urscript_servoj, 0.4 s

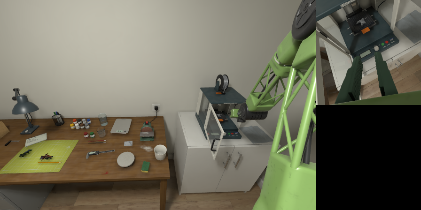R joints 11 28 126 -17 -23 10, 830 -129 373, 74 -3 -68, -4 -100 0, 25. Torso joints 713. Base. Camera 27 214 906, 83 18 -53, 21 -98 0
servoj([0.2006, 0.4884, 2.2073, -0.3033, -0.3935, 0.1749])
rq_move(194)
set_torso([0.713])
set_base([0.000, 0.000, 0.0000])

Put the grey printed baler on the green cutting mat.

servoj([0.2406, 0.6459, 2.0565, -0.6417, -0.4682, 0.3506])
rq_move(118)
